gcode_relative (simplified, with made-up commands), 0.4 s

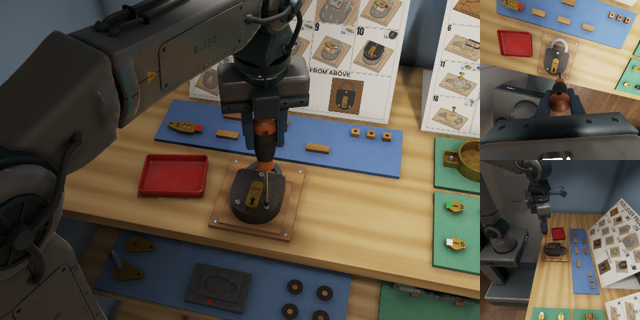R 386 -138 1067, 0 0 -100, 33 -94 0, 31. Camera -93 -257 1584, 63 21 -75, 25 -97 -6

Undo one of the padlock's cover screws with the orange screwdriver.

G91 G1 X0.0 Y0.2 Z-5.4 A0.0 B0.0 C0.0 S0.1
